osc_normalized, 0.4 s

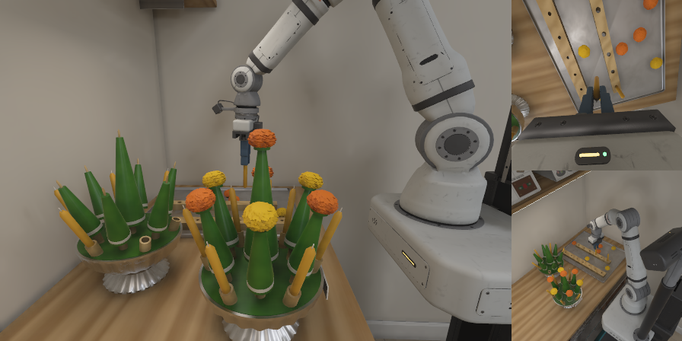R 499 -195 985, 3 -4 -100, -18 -98 4, 11. Base. Camera 441 547 1156, 3 -96 -26, -100 -4 0

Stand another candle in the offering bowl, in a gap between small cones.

[0.124, 0.501, 0.285, -0.085, -0.060, 0.010, 0.81, 0.000, 0.000, 0.000]
